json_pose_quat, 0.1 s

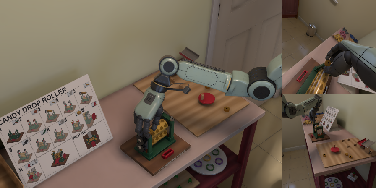R 550 442 172, 0 -1 -100, -3 100 -1, 26, tips 20 34 148, 31 79 150, 8 79 149, -14 48 80. Base. Camera -197 1321 1358, 51 -56 -66, -74 -67 0
{"arm": {"position": [0.550, 0.442, 0.172], "rotation": [0.002, -0.013, 1.000, -0.003], "gripper": 0.026, "thumb": [0.020, 0.034, 0.148], "index": [0.031, 0.079, 0.150], "middle": [0.008, 0.079, 0.149], "ring": [-0.014, 0.048, 0.080]}, "base": [0.000, 0.000, 0.000]}

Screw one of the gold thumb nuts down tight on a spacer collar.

{"arm": {"position": [0.551, 0.442, 0.172], "rotation": [0.000, -0.161, 0.987, -0.003], "gripper": 0.027, "middle": [0.008, 0.079, 0.150]}}
